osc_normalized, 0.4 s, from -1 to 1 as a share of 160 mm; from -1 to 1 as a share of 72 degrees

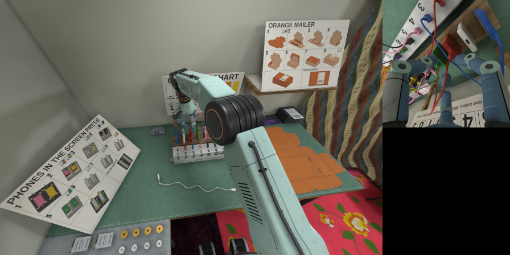R 584 142 188, -7 -16 -98, 95 30 -12, 33, tips 0 -24 147, 21 12 147, -22 12 147. Base. Camera 55 201 695, 70 -8 -71, -12 -99 0

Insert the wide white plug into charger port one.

[-0.089, 0.124, 0.220, 0.000, 0.000, 0.000, 0.53, 0.000, 0.000, 0.000, 0.000, 0.000, 0.000, 0.000, 0.000, 0.000, 0.000, 0.000, 0.000]
